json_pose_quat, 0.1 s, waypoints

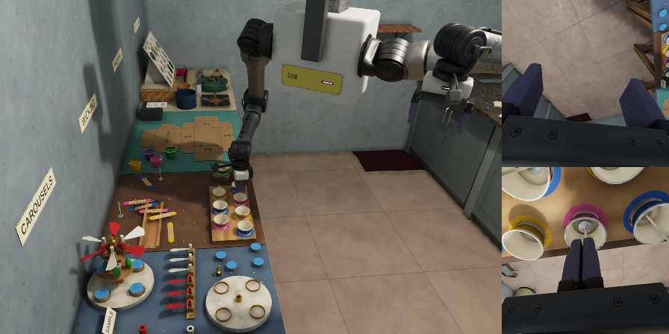R 152 -221 90, 0 0 -100, -82 -57 0, 1. L 368 402 627, 0 0 -100, 0 -100 0, 94. Base. Camera 1298 408 1000, -76 -39 -53, -47 88 3
{"right": {"position": [0.152, -0.221, 0.090], "rotation": [0.000, -0.887, 0.462, 0.001], "gripper": 0.001}, "left": {"position": [0.368, 0.402, 0.627], "rotation": [0.000, 1.000, 0.000, -0.001], "gripper": 0.094}, "base": [0.000, 0.000, 0.000]}

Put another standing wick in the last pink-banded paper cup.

{"right": {"position": [0.152, -0.221, 0.079], "rotation": [0.001, -0.887, 0.462, -0.002], "gripper": 0.019}, "base": [0.001, 0.000, 0.000]}
